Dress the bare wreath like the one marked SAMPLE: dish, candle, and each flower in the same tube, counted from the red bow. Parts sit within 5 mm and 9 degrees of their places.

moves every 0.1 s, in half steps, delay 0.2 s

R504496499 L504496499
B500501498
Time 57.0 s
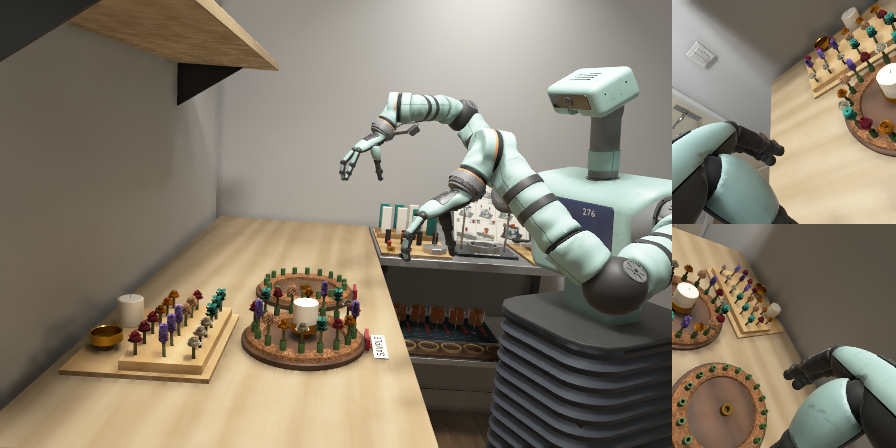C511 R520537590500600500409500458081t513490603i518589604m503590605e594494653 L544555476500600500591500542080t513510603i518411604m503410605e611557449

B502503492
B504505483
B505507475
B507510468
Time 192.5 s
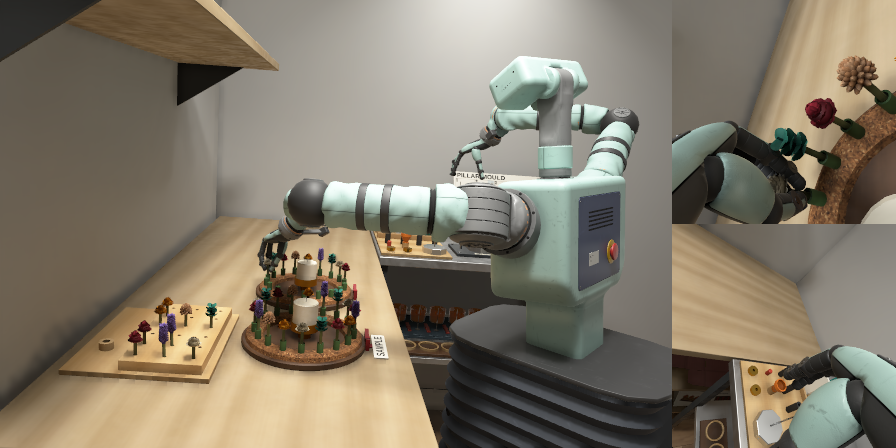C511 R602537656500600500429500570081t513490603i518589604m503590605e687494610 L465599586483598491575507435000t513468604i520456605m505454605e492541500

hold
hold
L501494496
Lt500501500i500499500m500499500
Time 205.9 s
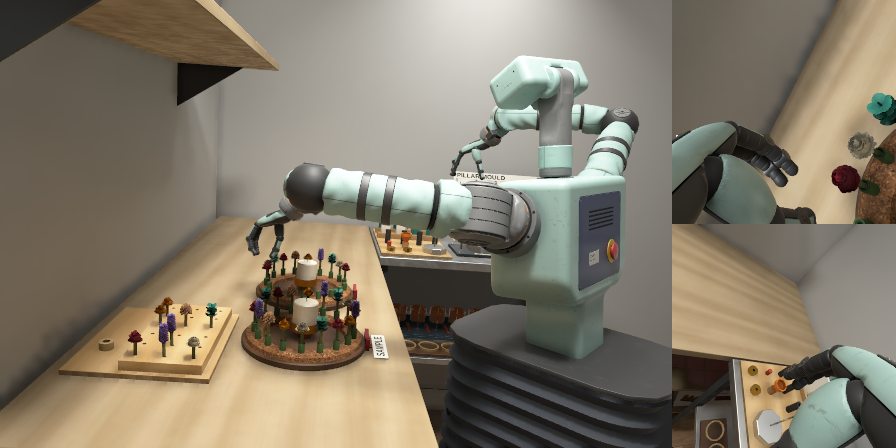C511 R603537656500600499429500570081t513490603i518589604m503590605e687493610 L462584568489599487596507473029t512481604i520440605m505440605e491533492

L470498402505496495500
L470498402
L470496402503498497500
L470496400505496497500
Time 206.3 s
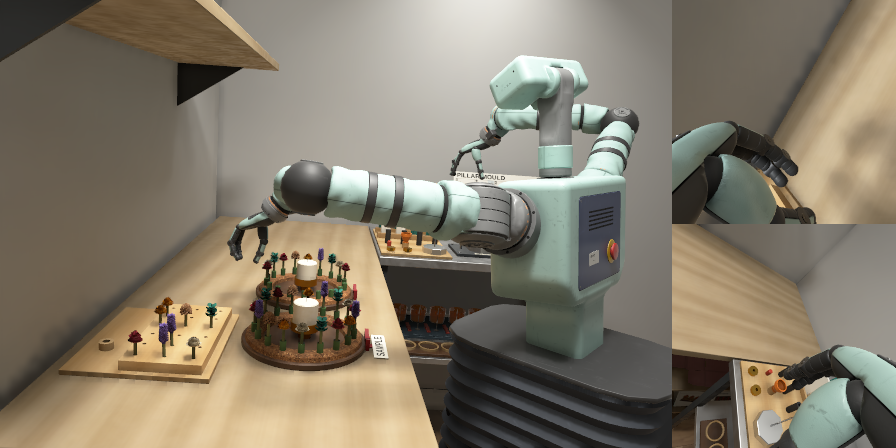C511 R602537656500600500429500570081t513490603i518589604m503590605e687493610 L455583547492599490597505476029t512481604i520440605m505440605e491530471

L470498400505496497500
L470496402503498495500
L470496402503498497500
L470496402505496497500
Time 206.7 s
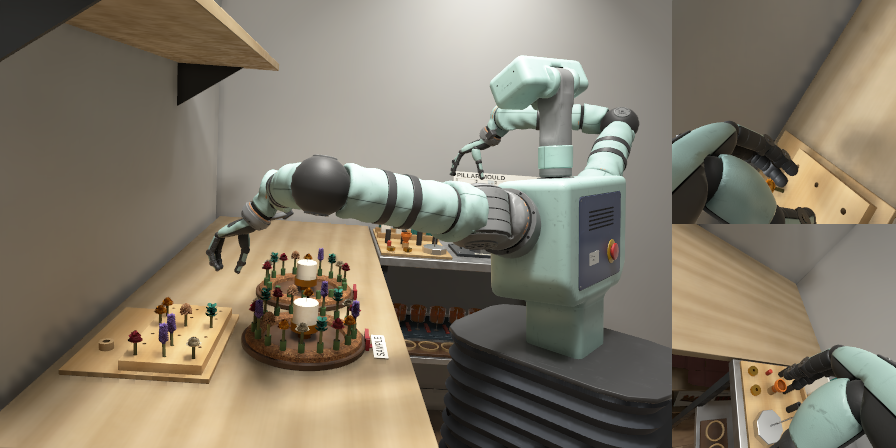C511 R602537656500600500429500570081t513490603i518589604m503590605e687493610 L448583525494600493597504478029t512481604i520440605m505440605e497526452

L472496403505496497500
L472498403503498497500
L470500402503498497500
L471506409505496497500
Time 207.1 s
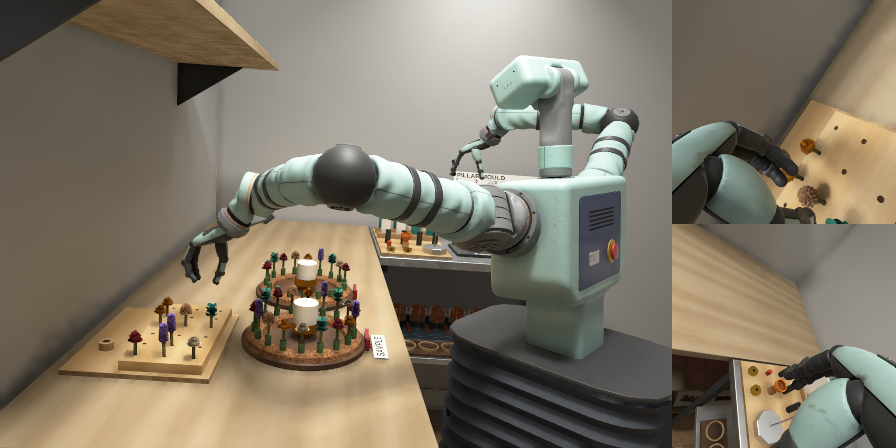C511 R602537656500600500429500570081t513490603i518589604m503590605e687493610 L441583504497600496598502480029t512481604i520440605m505440605e506521440

L476514418
L485520443502498499500
L493520470
L497512487
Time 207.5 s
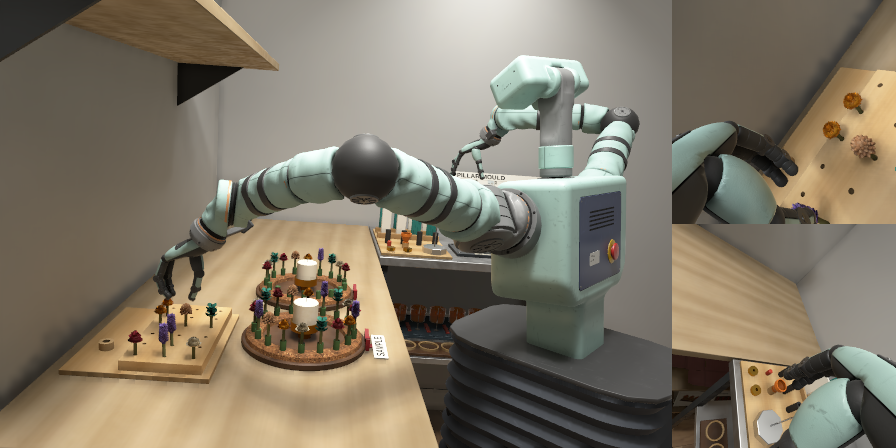C511 R602537656500600500429500570081t513490603i518589604m503590605e687493610 L435585484500600499598500482029t512481604i520440605m505440605e512517434

hold
hold
hold
hold
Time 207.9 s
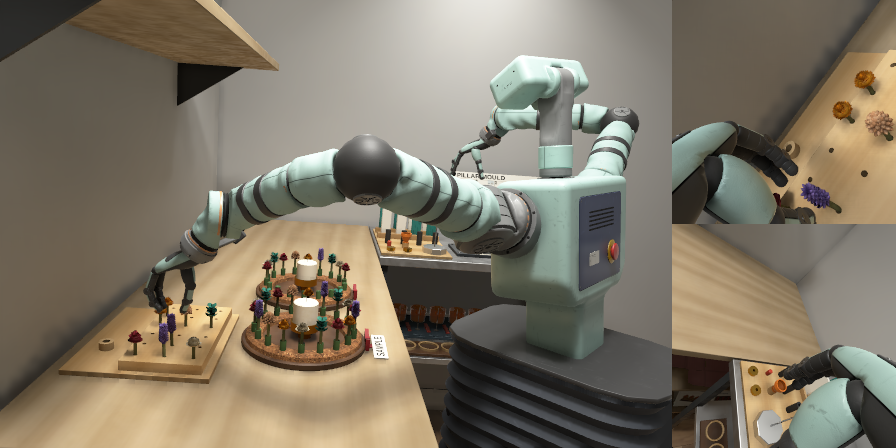C511 R602537656500600500429500570081t513490603i518589604m503590605e687493610 L433589480500600500598500482029t512481604i520440605m505440605e512518434

hold
L504496501
L503496503
hold
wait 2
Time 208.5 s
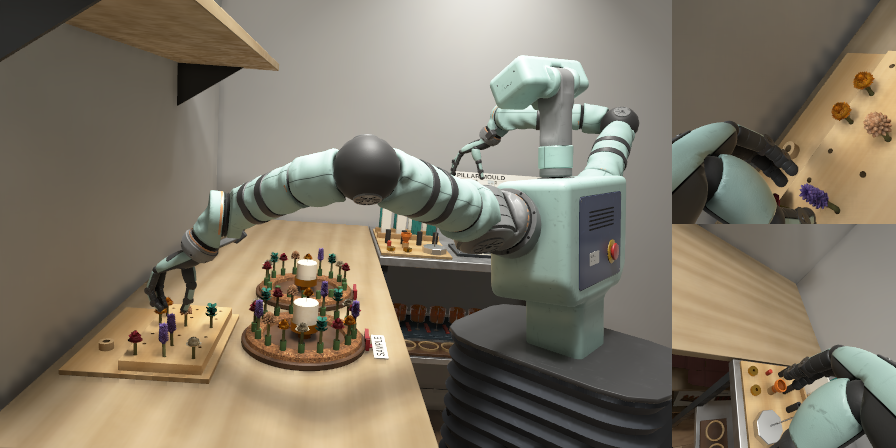C511 R602537656500600500429500570081t513490603i518589604m503590605e687493610 L434589480500600500598500482029t512481604i520440605m505440605e512518434

L500506500
L500518502
L500526502
L500528500
L502524500
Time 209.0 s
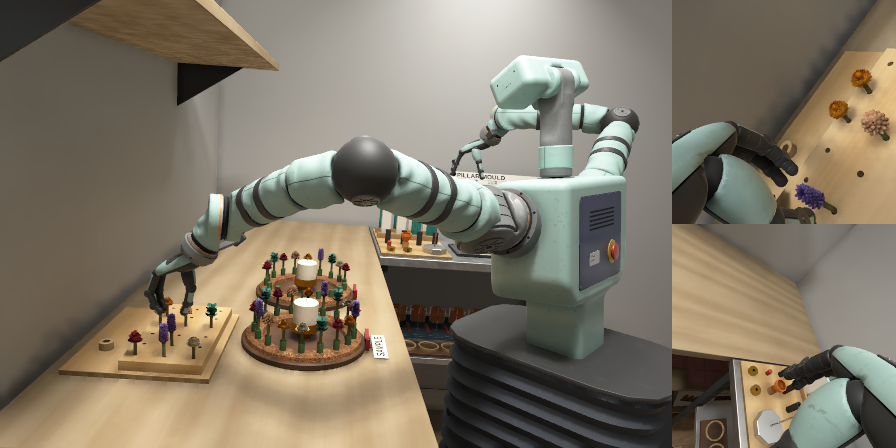C511 R602537656500600500429500570081t513490603i518589604m503590605e687493610 L433591481500600500598499482029t512481604i520440605m505440605e511519434

L502518499
L502508499
hold
hold
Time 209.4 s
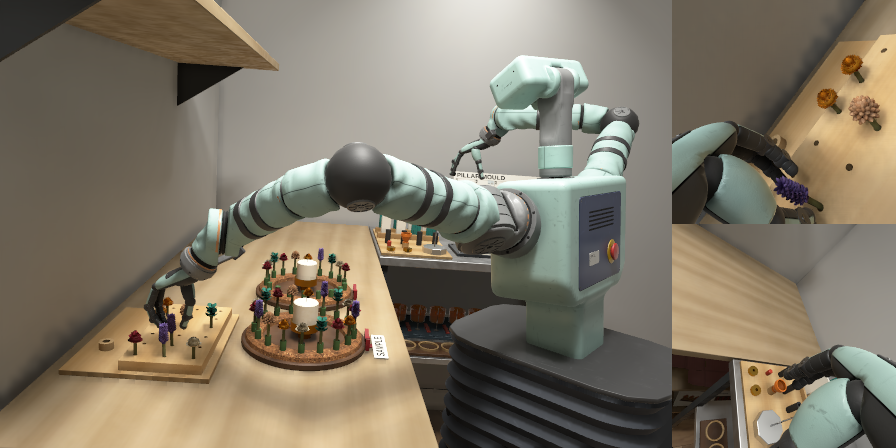C511 R602537656500600500429500570081t513490603i518589604m503590605e687493610 L433597481501600500598499482029t512481604i520440605m505440605e509521435

Lt500497500i500503500m500503500
Lt500495500i500505500m500505500
Li500505500m500505500
Lt500496500i500505500m500506500
Lt500497500i500505500m500506500
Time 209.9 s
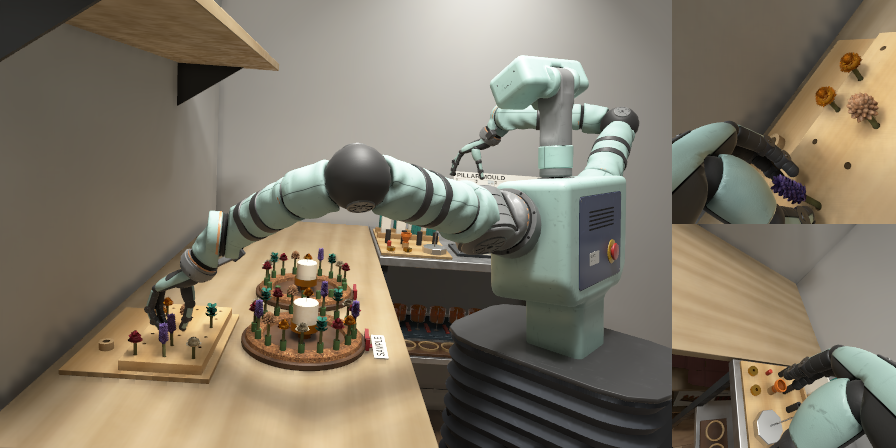C511 R602537656500600500429500570081t513490603i518589604m503590605e687493610 L433597481500600500598500482024t512479604i520442605m505442605e509521436

Lt500497500i500505500m500506500
Lt500496500i500505500m500506500
Lt500496500i500505500
Lt500499500i500501500m500501499
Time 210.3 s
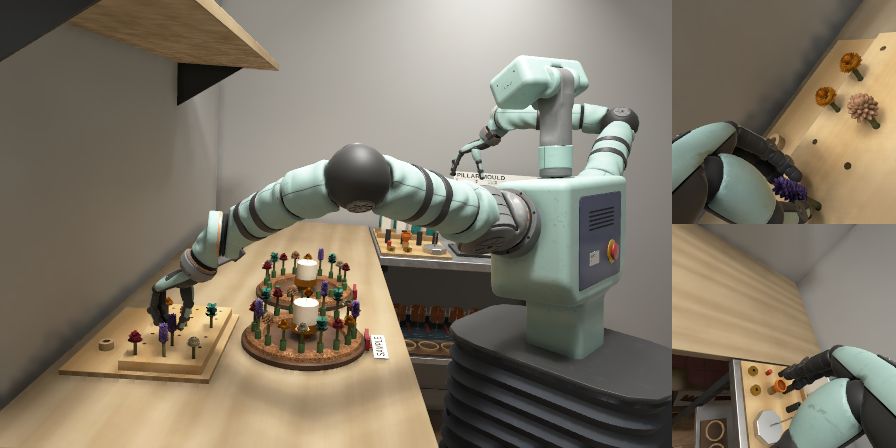C511 R602537656500600500429500570081t513490603i518589604m503590605e687493610 L433597481500600500598500482013t513475604i520449605m505449606e509521436

Lt501496498i499501499m500502498
L502494499
L502482499t500494499i499503499m500504499
L502466500i500504499
